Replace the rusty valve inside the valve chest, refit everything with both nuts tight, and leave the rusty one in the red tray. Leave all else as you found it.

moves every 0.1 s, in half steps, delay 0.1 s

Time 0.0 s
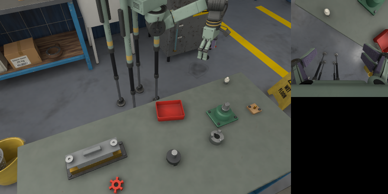C550 R574660449502599485440489421120e595634539

hold
R494490498498504498500
R484474495494508496500
R470450491490514494500
R459430488486518493500
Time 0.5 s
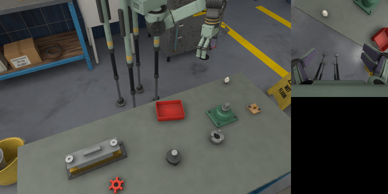C550 R572656449503598482436488424120e595633539

R451414484481524489500
R443406482479526487500
R441404483479526485500
R443402482479526483500e481462473
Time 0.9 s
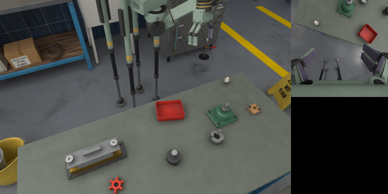C550 R560637445507594468423485438120e592625536

R441400481479526483500
R443404482479526483500
R441400483479526481500
R441402483481524479500e467454469
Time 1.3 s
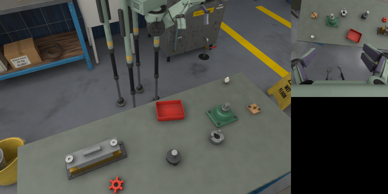C550 R548615442511587451410488458120e586616530

R445406482481522479500e472468449
R453422484485518483500e483488429
R465440488487514487500e487498429
R478462491492508490500e490502448
